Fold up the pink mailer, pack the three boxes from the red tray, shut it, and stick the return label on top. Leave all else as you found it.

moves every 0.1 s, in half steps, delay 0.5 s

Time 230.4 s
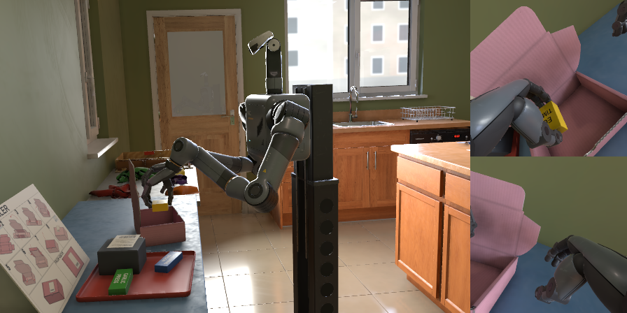C509 R414607710476585453407466484052t517512624i527581625m506581625r484581621e523598779 L426607659501600501598499519051t517489624i526422625m506421624r484420621e513593613

L502586499e521516498
L502566499
L502542499
L502518499
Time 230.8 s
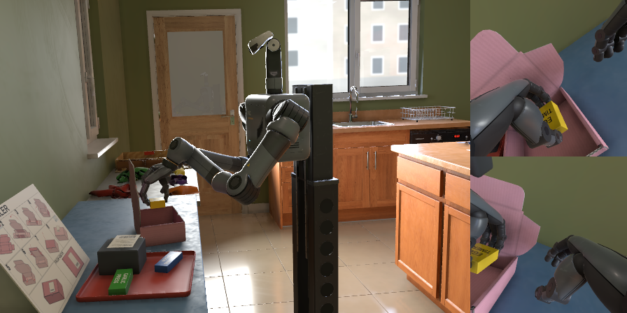C509 R414607710476585453407466484052t517512624i527581625m506581625r484581621e523598779 L420614675500600499595500531051t517489624i526422625m506421624r484420621e504589618

L502506499t501481498
hold
R501500502
Lt500485499i500509499m500505499
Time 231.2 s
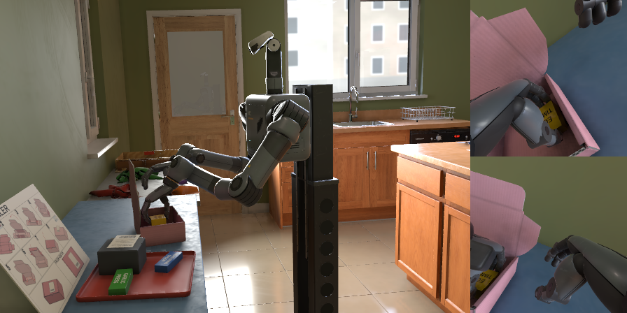C509 R414607710476585453407466484052t517512624i527581625m506581625r484581621e523598779 L420630675500600500595500531051t518488624i526422625m506421624r484420621e507591618

L500498500t500495500i500503500m500502500r500501500
L500496500t501500500i500499500m500499500r500499500
L500494500t501501500i500498500m500498500r500498500
L500486500t500501500i500498500m500498500r500497500
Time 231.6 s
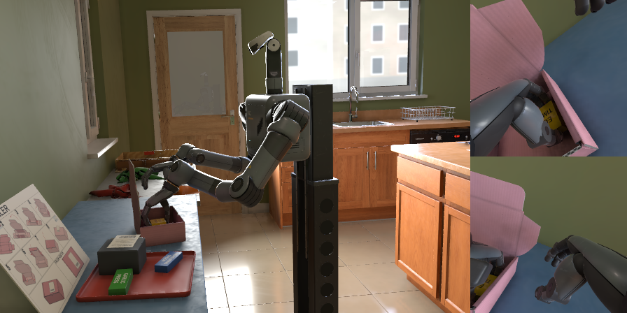C509 R414607710476585453407466484052t517512624i527581625m506581625r484581621e523598779 L420632675500600500595500531051t518489624i526422625m506421624r484420621e508591618

L500454500t500502500i500498500m500498500r500497500
L501420497t500505500i501494500m500494500r500495500
L505402489t499506500i501491500m500492500r499492500e480482489
R499500498 L512408475m500493500e486482480
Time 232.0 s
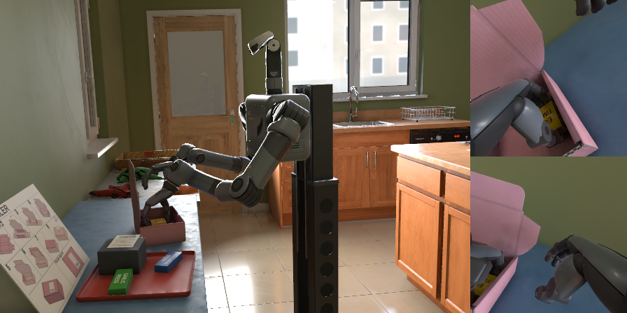C509 R414607710476585453407466484052t517512624i527581625m506581625r484581621e523598779 L420631675500600500595500531054t518490624i527420625m506420625r484420621e508591618

L524440443499502498500t499502500
L535474416499504498500r500499500
L541494400499504498500
R502498499 L541500397498504501500
